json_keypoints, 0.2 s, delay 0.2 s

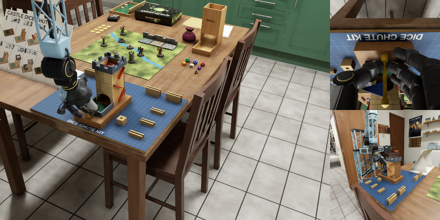R 512 -192 80, 45 -3 -89, 14 99 4, 2, tips 0 -14 176, 30 24 178, 0 11 177, -30 24 178. Base. Camera -424 -832 855, 78 27 -57, 35 -93 5
{"arm": {"points": [457.7, -188.6, 187.3, 510.6, -202.8, 80.0, 513.7, -181.3, 80.8], "thumb": [0.0, -14.4, 175.7], "index": [30.3, 23.9, 177.9], "middle": [0.0, 10.7, 176.9], "ring": [-30.3, 23.5, 177.9]}, "base": [0.0, 0.0, 0.000]}

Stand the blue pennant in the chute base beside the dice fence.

{"arm": {"points": [458.2, -189.3, 187.8, 510.8, -204.9, 80.4, 514.3, -180.6, 81.4], "thumb": [0.0, -15.5, 175.8], "index": [30.3, 25.4, 177.9], "middle": [0.0, 12.0, 176.6], "ring": [-30.3, 25.0, 177.9]}, "base": [-0.1, 0.0, 0.000]}
